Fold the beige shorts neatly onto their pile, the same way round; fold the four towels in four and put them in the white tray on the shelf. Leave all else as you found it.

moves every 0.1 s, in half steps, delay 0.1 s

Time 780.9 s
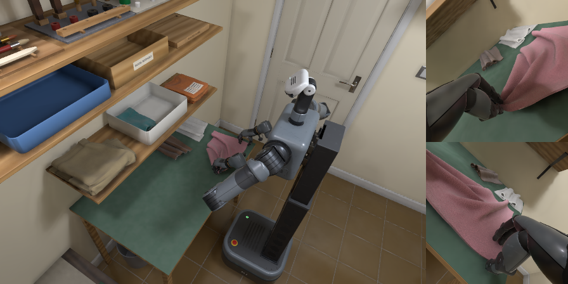C546 R579842583495600502407495536041t516514624i526571625m506572625r485571621e679748564 L532829508496600501584504446000t516460624i524444626m506442624r487451621e520760413

Ri499493499m500494499r500495500
Rt501507499i499492499m500494499r500495500
Rt500507499i499493499m500494499r500495500
R500506500t500507500m500495500r500495500
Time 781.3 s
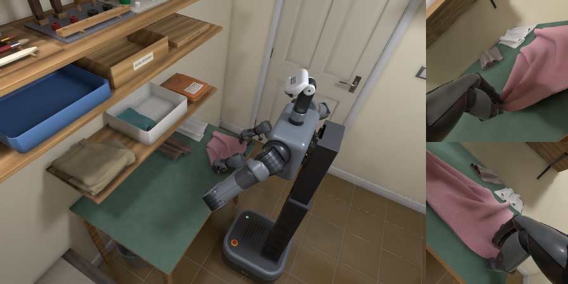C546 R579842583495600502407494536031t517517624i525564625m506565625r486565621e679748564 L532829508496600501584504446000t516460624i524444626m506442624r487451621e520760413

Rt500506500i499494500m500495500r500495500
Rt500506500m500495500r500495500
Rt500508500i499494500m500495500r500495500
Rt500508500i499492499m500494500r500495500
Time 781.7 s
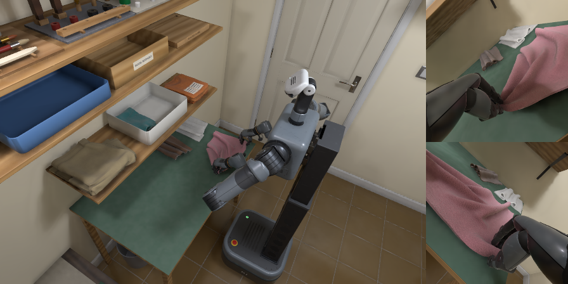C546 R579842583494600502407494536020t516523624i525559625m506560625r486559621e679748564 L532829508496600501584504446000t516460624i524444626m506442624r487451621e520760413

Rt500506500i499492499m500494500r500495500
Rt500507500i499492499m500494500r500495500
R507508499t500507500i500497499m500495499r500495500
Rt500507500m500498499r500495500
